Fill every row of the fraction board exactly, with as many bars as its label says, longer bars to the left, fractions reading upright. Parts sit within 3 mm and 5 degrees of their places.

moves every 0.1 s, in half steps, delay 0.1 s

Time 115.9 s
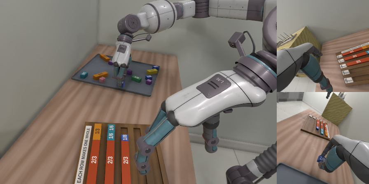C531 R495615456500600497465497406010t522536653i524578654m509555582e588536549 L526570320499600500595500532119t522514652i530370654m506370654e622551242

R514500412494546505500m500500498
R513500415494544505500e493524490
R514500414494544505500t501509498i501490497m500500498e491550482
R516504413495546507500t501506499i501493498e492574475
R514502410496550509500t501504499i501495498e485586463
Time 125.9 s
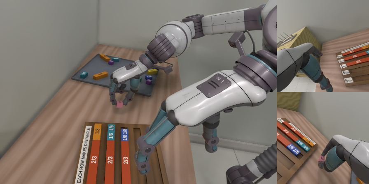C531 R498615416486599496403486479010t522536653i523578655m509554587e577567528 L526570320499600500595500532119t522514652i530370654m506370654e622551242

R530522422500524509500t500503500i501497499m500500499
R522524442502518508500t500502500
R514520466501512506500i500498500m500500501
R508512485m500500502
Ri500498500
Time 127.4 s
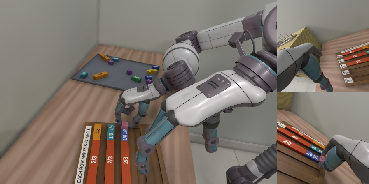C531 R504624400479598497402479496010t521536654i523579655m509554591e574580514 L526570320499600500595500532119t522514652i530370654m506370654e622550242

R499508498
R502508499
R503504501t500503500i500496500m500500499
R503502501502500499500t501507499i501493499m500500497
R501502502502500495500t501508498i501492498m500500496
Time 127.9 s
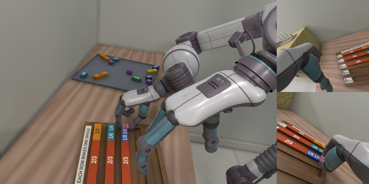C531 R504625400479598497402479496010t521536653i523578655m509554591e575580514 L526570320499600500595500532119t522514652i530370654m506370654e622550242

R498504501501500488500t501506498i501494498m500500496
R493504499501500479500t500503499i500496499
R491504500502500477500t500501500i500498500m500500501
R491504500503500479500t500499500i500499500m500500503
R496504500502500486500t500499500i500501500
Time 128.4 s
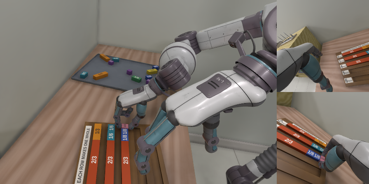C531 R504626400492600499400492495010t521537653i523579655m509554588e572579512 L526570320499600500595500532119t522514652i530370654m506370654e622550242

Rm500500501
Rt500498501i500501500
Rt500496501i500502500
Rt500494500i499504499
Rt500494500i499503500
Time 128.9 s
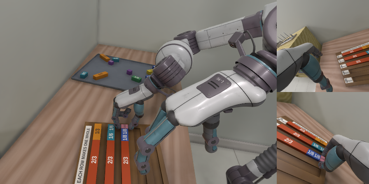C531 R503626400497600499400496495013t521535653i523581655m509554589e571579511 L526570320499600500595500532119t522514652i530370654m506370654e622550242

Rt500495500
R500492500t500496500
R500480500e493488504
R496464506500496500500t500501500i500501499m500500501e493476513
R492450520500486500500t500504500i500500499m500500502e498464530
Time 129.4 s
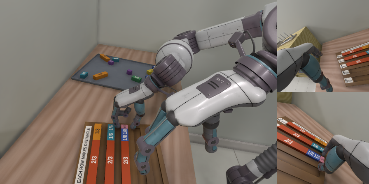C531 R503624400496600499400496495020t521528653i523584655m509554589e570576512 L526570320499600500595500532119t522514652i530370654m506370654e622550242

R484450539500474500500t500501500i500503500m500500503e512454554
R479464560500462500500e525444575
R473482579502450499500t500499500i500502500e538438588
R469496592502440499500e547432593
R465498599503434501500e549430587
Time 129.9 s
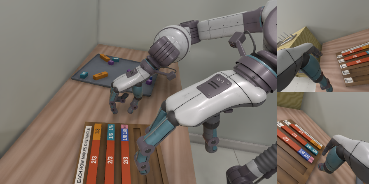C531 R499615413496600500406497466020t521530653i523586655m509554592e576563529 L526570320499600500595500532119t522514652i530370654m506370654e622550242

R464500601501432502500e543428575
R464500597501434502500e532430558
R466498592502440504500e523444540
R467498584504446503500e515462526
R472504582505446504500
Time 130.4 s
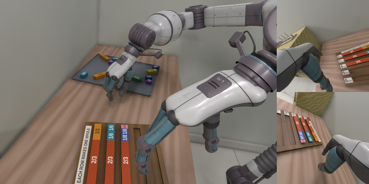C531 R490615436494600501438497422020t521530653i523586655m509554592e583548542 L526570320499600500595501532119t522514652i530370654m506370654e622550242

R470500583503446505500
R470498587504444507500
R469500590505440509500
R469500592504438512500
R468502595504436512500
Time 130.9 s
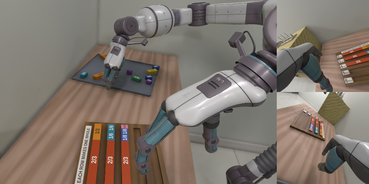C531 R482615457487599499482497402020t521530653i523586655m509554592e584548543 L526570320499600500595501532119t522514652i530370654m506370654e622550242

R466504600503434514500e477504481
R466504600501432515500e468502473
R466506605499434516500e463504467
R465514603499434516500e456508457
R466524600497436517500e448508450
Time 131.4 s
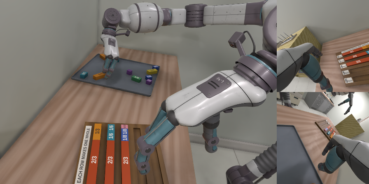C531 R473615482476596487537497407020t521530653i523586655m509554592e577550537 L526570320499600500595501532119t522514652i530370654m506370654e622550242

R469532590497442515500e444506443
R475532574497452513500
R481528555498464510500
R489524535500476504500
R495512516
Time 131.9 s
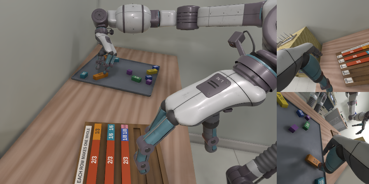C531 R467622500473592471572500431020t521530653i523586655m509554592e566551524 L526570320499600500595500532119t522514652i530370654m506370654e622550242

hold
hold
hold
R501512502
R501522502
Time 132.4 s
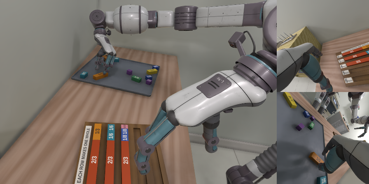C531 R466622501474592471574500433020t521530653i523586655m509554592e565551523 L526570320499600500595500532119t522514652i530370654m506370654e622550242

R501528502502500499500
R499522503t500502500i500499500
R501516502t500505500i500496500
R500512500t500505500
R500508500t500505500i500496500
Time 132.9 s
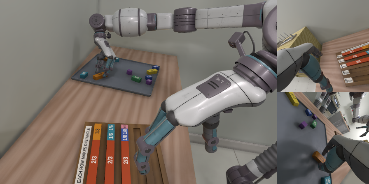C531 R467628502474592472574500433016t521533653i523584655m509554592e564553521 L526570320499600500595500532119t522514652i530370654m506370654e622550242

Rt500499500i500499500
R500502500t501507498i501493498m499500499
Rt500501500i500499500m499500501
Rt500501500i500499500m500500501
Rt501510498i502490498m500500498
Rt502521493i503479493m500499496
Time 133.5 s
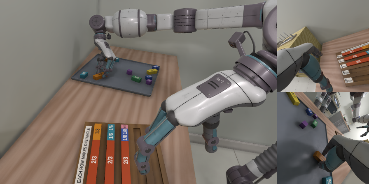C531 R466629502474592472574501433010t522537653i523580654m509554593e564553521 L526570320499600500595500532119t522514652i530370654m506370654e622550242

Rt502522493i503479493
R500498500t502519494i503481494m500500496
R500492500t502517495i503483495m500500496
R500480500t502516496i503484496m500500496
R503464492500504500500t501514496i502486496m500500496
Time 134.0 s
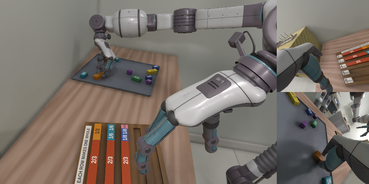C531 R466628502474592472574501433007t522539652i524578654m509554586e564553521 L526570320499600500595500532119t522514652i530370654m506370654e622550242

R509450478500510500500t501512497i501488497m500500496
R518446455500520500500t501509498i501491497m500500496e548484563
R526450433498530501500t501507498i501493498m500500497
R534466413498540501500t501505499i500495499m500501497
R539482397498546501500t501504499
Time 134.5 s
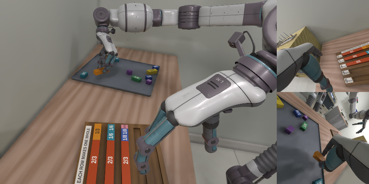C531 R470617492470593478562502422008t521538653i524579654m509554580e576550536 L526570320499600500595500532119t522514652i530370654m506370654e622550242

R540494385497550499500m500502499e563498553
R543498382496552500500t501504499i501496499e551494543
R543500382494552501500t501503499m500500501e542492535
R543500382494552501500i501497499m500499503e531494525
R542502384494550501500i500497499e516494514
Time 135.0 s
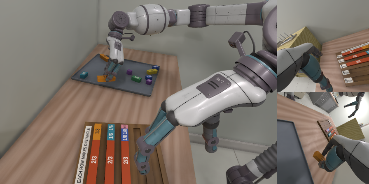C531 R480615465463593492523501403009t522537653i524579655m509555579e588549546 L526570320499600500595500532119t522514652i530370654m506370654e622550242

R538500391494548501500t500506499i500495499
R537500396494546501500t501508499i501492498m500501499
R536500399494544501500t501509498i501490497m500501498e491520487
R535502397495542503500t501508498i501492498e492552475
R536502394495544503500t501507498e491582460
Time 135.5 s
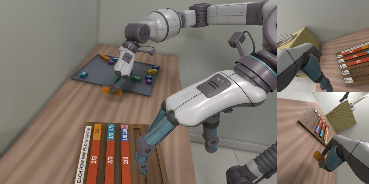C531 R489615439462593505483498401008t522538653i523578654m509556580e587552544 L526570320499600500595500532119t522514652i530370654m506370654e622550242

R538502389495548503500i501493499m500500499e483592444
R539500383495552503500t501506499i501494499e471592430
R538500382496552505500t501505499
R538500382494552505500t500503500i500496499m500500501
R538500382495552507500t500503500i500497499m500500502
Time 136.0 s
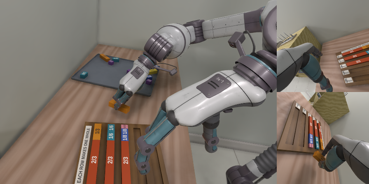C531 R499615412465593515445493417009t522538653i523579655m509556579e580575526 L526570320499600500595500532119t522514652i530370654m506370654e622551242

R540500381496552506500t500502499i500498499m500499504
R540500381496552506500t500502499m500499505e461584349
R540502381497550508500i500498500m500499505e465574338
R540502381497550508500t500503499i500497499m500500504e472566330
R542504380499550507500t501507499i501493499m500500501e479560322
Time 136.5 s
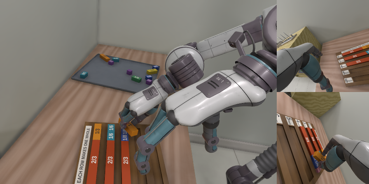C531 R509615383470592525415486448009t522537653i523580655m509554585e572595489 L526570320499600500595500532119t522514652i530370654m506370654e622550242

R540502381500550509500i501493498m500501497e486544319
R538510391500546509500i501493498m500500496e494534330
R535518401500542509500t501505499i501495499m500500496e505526351
R528526423501532506500t500504499i500497499m500500498e511518385
R521522444503522505500t500503499m500501500
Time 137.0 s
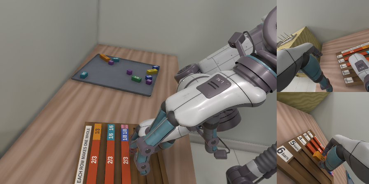C531 R518617357475591533403479485009t522538653i523579655m509555582e572604451 L526570320500600500595500532119t522514652i530370654m506370654e622550242

R512518471502512504500t500502499i500498499m500500502
R505508488m500500504
Rt500505499i500496499
Rt501508498i501492498m500500501
Rt501512497i502488497m500500497
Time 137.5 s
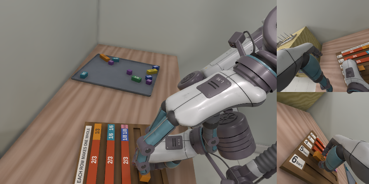C531 R520620352476590536403477493009t522538653i523579654m509555585e573605446 L526570320499600500595500532119t522514652i530370654m506370654e622550242

R499504498
R499510498m500500496
R499518498t501510498i501490498m500501497
R499520498t501509498i501491498m500501497
R499518498t501508498i501492498
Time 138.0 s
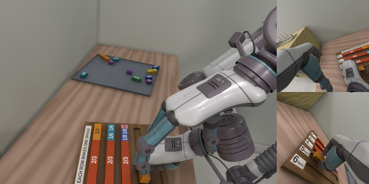C531 R520622352476590536403477492008t522538653i523578655m509555580e574606446 L526570320499600500595500532119t522514652i530370654m506370654e622550242

R499514498t501506499i501494499
R502510499t501504499i501496499
R504506498t500503499i500497499m500499502
R505504497t500502499i500498499m500499504
R504502498501500497500t500501500m500499505
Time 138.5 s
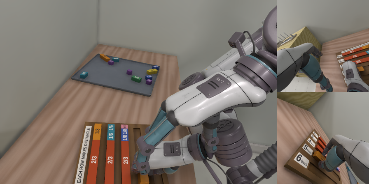C531 R520625351476590536403477492009t522538653i523579655m509555580e575606446 L526570320499600500595500532119t522514652i530370654m506370654e622550242

R500502500501500493500t501503500i500496499m500500505
R496504500501500484500t502506499i501492498m500500502
R493506499503500479500t501504499i501495499m500500499
R490506498502500477500t500500499i500499500
R492506497502500481500t500499500i500501500e492492488
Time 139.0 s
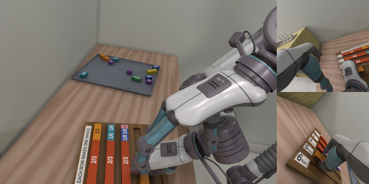C531 R520626351486592537401488492008t521538653i523580655m509555584e574606443 L526570320499600500595500532119t522514652i530370654m506370654e622550242

Rt500499500
R498502501t501498501i500501500
Rt501497500i500501500
Rt501496501i499502500
Rt501496500
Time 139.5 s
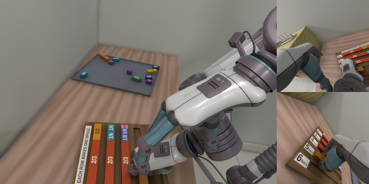C531 R519626351492592538400495492011t520537652i523582655m509554583e574605442 L526570320499600500595500532119t522514652i530370654m506370654e622550242

R500500500t501495501i500501500
R500490500
R498476501t502496501i500499500
R497458513500502500500t501498500m500500502e498498496
R497446524500504500500i500501500m500501504e544536475
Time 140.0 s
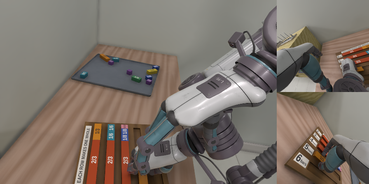C531 R519623351492592538400495492016t522533653i523583655m509554583e573604442 L526570320499600500595500532119t522514652i530370654m506370654e622550242

R496454549500508500500t500498500i500503500m500501505e585568464
R493472571500512500500m499501504e595572471
R491488592501516502500e578556498
R488496605501518502500m500500503e562542516
R490502613502520499500e552536527
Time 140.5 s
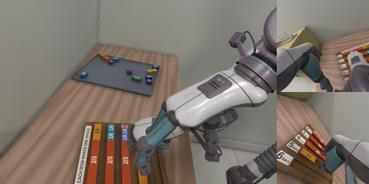C531 R518614367496593536400495501019t522531653i523586655m508555589e592619438 L527570320499600500595501532119t522514652i530370654m506370654e622550242

R491502615500520500500m500500502e546530533
R494500611500520500500m500500502e542526535
R496500612501518502500e539524536
R496500612501518502500m500499502e535520538
R497502614498518501500e533518542
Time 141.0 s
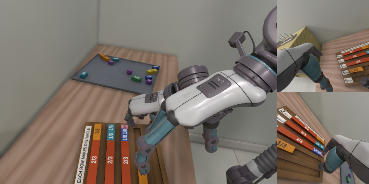C531 R516615394502594535402496518019t522531653i523586655m509555592e603625447 L526570320499600500595500532119t522514652i530370654m506370654e622551242

R499500613498520501500e529514544
R502500614498520501500e527512544
R503500611496520502500
R503498611496520502500
R505500612496518502500
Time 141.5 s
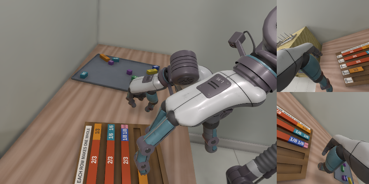C531 R516615422507595531406496534019t522531653i523586655m509554593e610629458 L526570320499600500595500532119t522514652i530370654m506370654e622550242

R508500613496518502500
R511500614495518503500
R511500614495520503500
R513500613495520503500e528502551
R514500612495520503500
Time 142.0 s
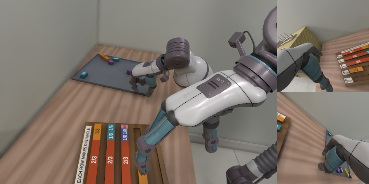C531 R518615450510597524413497549019t522531653i523586655m509554593e618630470 L526570320499600500595500532119t522514652i530370654m506370654e622550242

R515498613495518503500e533506526
R517500613493518504500e537512497
R519500612493518504500e535510502
R523500612494520505500e532504519
R522498614494520505500e530500532
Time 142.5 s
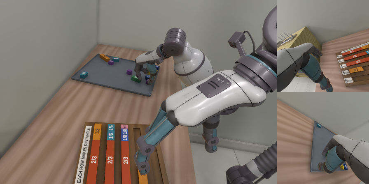C531 R523615478510598516422498562019t522531653i523586655m509554593e626632474 L526570320499600500595500532119t522514652i530370654m506370654e622550242

R524500613492520506500e529500530
R524500613492518506500
R527500614493518508500
R530506612495518507500
R532512612493520508500
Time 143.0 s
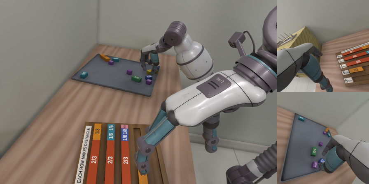C531 R528615506506600506433500574019t522531653i523586655m509554593e633632481 L526570320499600500595500532119t522514652i530370654m506370654e622550242

R530520604493518508500
R528526594495516507500
R521528572496512506500
R517526552498510505500e527502509
R510516529e519502506
